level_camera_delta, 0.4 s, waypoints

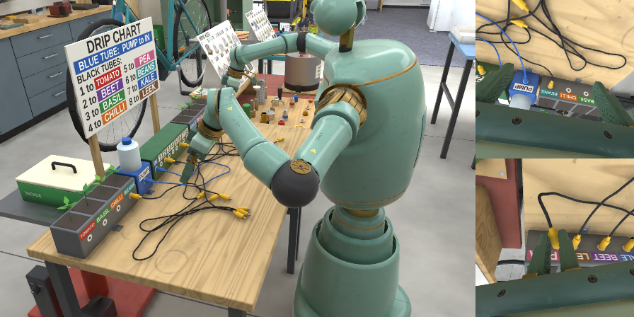R -62 596 1537, -32 95 -3, 8 -1 -100, 13. L -128 526 890, -41 90 13, -30 1 -95, 110. Base. Camera 692, -1 49 87, 100 2 0

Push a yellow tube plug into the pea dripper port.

R477535518499543501487 L500500500 B500500500
